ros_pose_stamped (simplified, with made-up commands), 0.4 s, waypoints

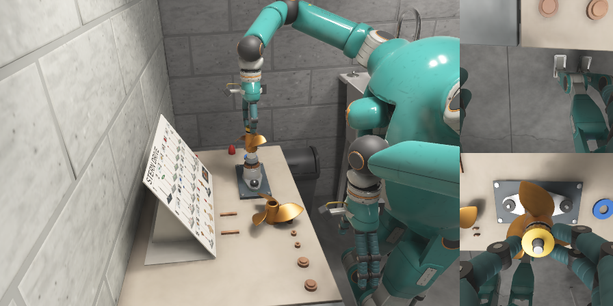R 440 -153 1006, 1 1 -100, 7 -100 -1, 26, tips 0 -22 145, 12 22 147, -12 20 147. L 276 307 907, 0 0 -100, 0 -100 0, 126, tips 0 75 145, 12 -74 147, -12 -74 147. Base. Camera 535 842 1453, -2 -88 -47, -100 5 -5
right_pose: {position: {x: 0.4404, y: -0.1533, z: 1.0057}, orientation: {x: -0.999, y: -0.036, z: -0.006, w: 0.004}}
right_gripper: {position: 0.0261}
right_thumb: {thumb_x: 0.0000, thumb_y: -0.0219, thumb_z: 0.1452}
right_index: {index_x: 0.0115, index_y: 0.0225, index_z: 0.1470}
right_middle: {middle_x: -0.0115, middle_y: 0.0201, middle_z: 0.1465}
left_pose: {position: {x: 0.2762, y: 0.3073, z: 0.9066}, orientation: {x: 1.000, y: 0.001, z: -0.001, w: 0.001}}
left_gripper: {position: 0.1261}
left_thumb: {thumb_x: 0.0000, thumb_y: 0.0751, thumb_z: 0.1454}
left_index: {index_x: 0.0115, index_y: -0.0740, index_z: 0.1466}
left_middle: {middle_x: -0.0115, middle_y: -0.0740, middle_z: 0.1466}
base: {forward: 0.0000, left: 0.0000, turn_left: 0.000}

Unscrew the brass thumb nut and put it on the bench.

right_pose: {position: {x: 0.4408, y: -0.1532, z: 1.0060}, orientation: {x: -0.886, y: -0.464, z: -0.007, w: -0.003}}
right_gripper: {position: 0.0083}
right_thumb: {thumb_x: 0.0000, thumb_y: -0.0078, thumb_z: 0.1402}
right_index: {index_x: 0.0115, index_y: 0.0084, index_z: 0.1429}
right_middle: {middle_x: -0.0115, middle_y: 0.0080, middle_z: 0.1426}
left_pose: {position: {x: 0.2764, y: 0.3074, z: 0.9062}, orientation: {x: 1.000, y: 0.000, z: 0.000, w: 0.000}}
base: {forward: 0.0005, left: -0.0006, turn_left: 0.001}
